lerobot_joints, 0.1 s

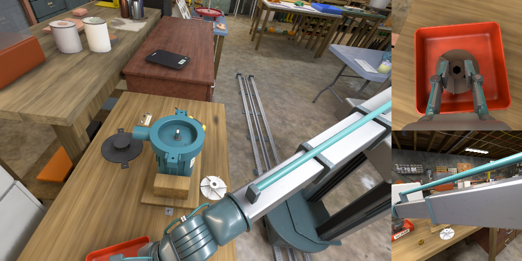R joints -33 79 188 188 -14 -41 -159, 881 490 41, 61 21 -77, 32 -95 0, 28. Torso joints 674. Base. Camera 777 561 607, -4 -73 -69, -99 -5 11
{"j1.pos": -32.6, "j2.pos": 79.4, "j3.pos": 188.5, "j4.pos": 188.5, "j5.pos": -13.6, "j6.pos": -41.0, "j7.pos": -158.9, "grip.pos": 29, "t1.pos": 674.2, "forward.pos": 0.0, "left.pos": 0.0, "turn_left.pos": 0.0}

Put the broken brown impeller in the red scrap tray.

{"j1.pos": -32.6, "j2.pos": 79.1, "j3.pos": 188.9, "j4.pos": 188.9, "j5.pos": -13.7, "j6.pos": -40.8, "j7.pos": -158.8, "grip.pos": 0, "t1.pos": 674.2, "forward.pos": 0.0, "left.pos": 0.0, "turn_left.pos": 0.0}
